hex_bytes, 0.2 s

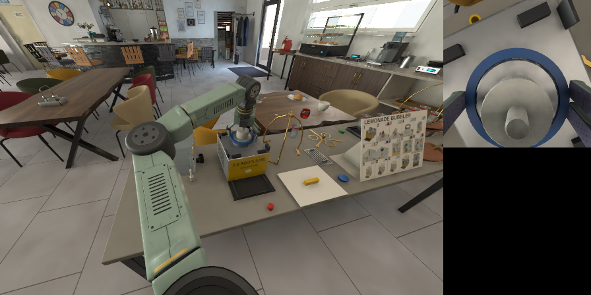R 98 397 583, 3 98 21, 98 0 -18, 110. Base. Camera 580, 0 62 78, 100 0 0

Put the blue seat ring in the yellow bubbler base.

7DC8048A0800800800289800800800
